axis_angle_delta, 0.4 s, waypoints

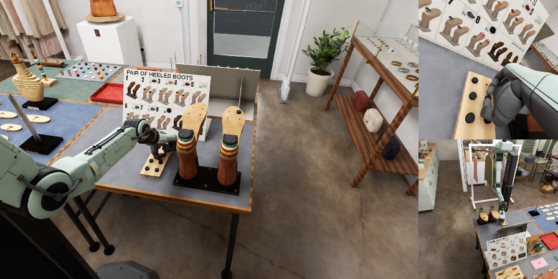R 66 551 19, 0 0 -100, 19 98 0, 3, tips 22 38 129, 25 69 131, 8 52 78, -13 50 70. Base. Camera 500 -42 714, -27 71 -65, 93 36 1

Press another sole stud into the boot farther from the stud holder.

position: -0.1 0.0 1.5; gripper: 0.0; thumb: 0.1 0.9 -0.4; index: 0.2 -0.8 -0.4; middle: 0.0 0.1 -0.1; ring: 0.0 0.1 -0.2
base: 0.0 0.0 0.0
